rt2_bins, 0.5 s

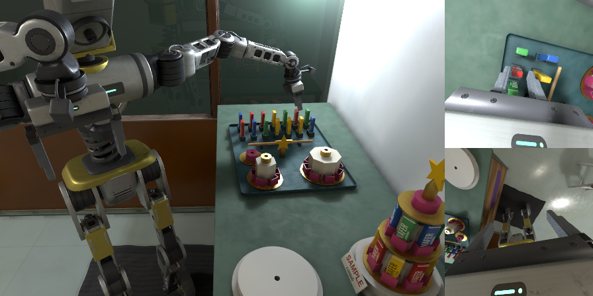R 389 -108 1220, 0 0 -100, 0 -100 0, 110. L 72 800 940, 14 24 -96, 86 -51 0, 36. Base. Camera 887 -159 1525, -69 47 -55, 57 82 -2

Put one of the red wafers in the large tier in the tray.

0 128 128 128 128 128 128 0 128 128 122 128 128 128 172 128 128 128
